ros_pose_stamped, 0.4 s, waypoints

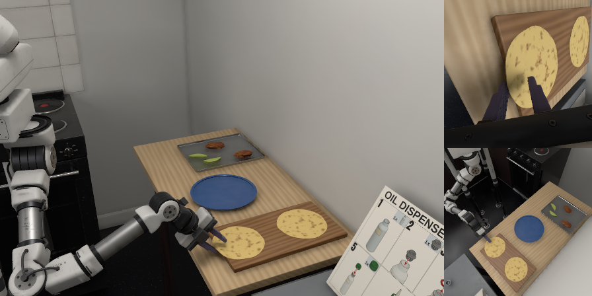R 742 -135 34, 62 21 -75, 72 23 66, 32. Base. Camera 660 -1192 863, 9 89 -44, 99 -10 -2
pose: {position: {x: 0.7421, y: -0.1354, z: 0.0340}, orientation: {x: 0.549, y: 0.759, z: 0.284, w: 0.205}}
gripper: {position: 0.0320}
base: {forward: 0.0000, left: 0.0000, turn_left: 0.000}

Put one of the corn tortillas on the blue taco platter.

pose: {position: {x: 0.7462, y: -0.1338, z: 0.0380}, orientation: {x: 0.549, y: 0.759, z: 0.285, w: 0.205}}
base: {forward: 0.0002, left: -0.0002, turn_left: 0.000}
